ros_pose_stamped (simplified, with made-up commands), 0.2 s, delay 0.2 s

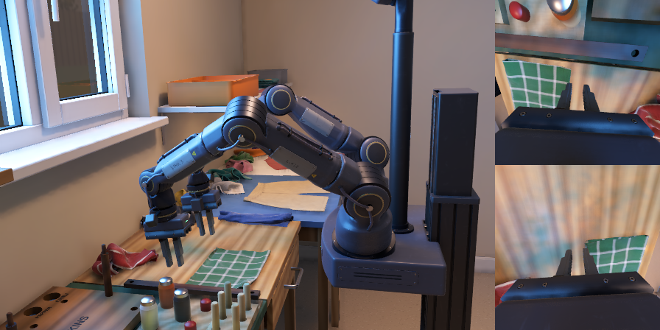R 529 30 823, -14 0 -99, -99 0 14, 21. L 541 255 822, -14 0 -99, 99 0 -14, 21. Base. Camera 41 1355 1353, 25 -94 -23, -97 -25 -4
right_pose: {position: {x: 0.5286, y: 0.0302, z: 0.8225}, orientation: {x: 0.706, y: -0.705, z: -0.050, w: 0.048}}
right_gripper: {position: 0.0207}
left_pose: {position: {x: 0.5408, y: 0.2549, z: 0.8221}, orientation: {x: -0.707, y: -0.704, z: 0.052, w: 0.049}}
left_gripper: {position: 0.0210}
base: {forward: 0.0000, left: 0.0000, turn_left: 0.000}

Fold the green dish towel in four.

right_pose: {position: {x: 0.5132, y: 0.0126, z: 0.8290}, orientation: {x: 0.665, y: -0.745, z: -0.036, w: 0.038}}
left_pose: {position: {x: 0.5435, y: 0.2382, z: 0.8309}, orientation: {x: -0.746, y: -0.663, z: 0.048, w: 0.041}}
base: {forward: 0.0000, left: -0.0001, turn_left: 0.000}
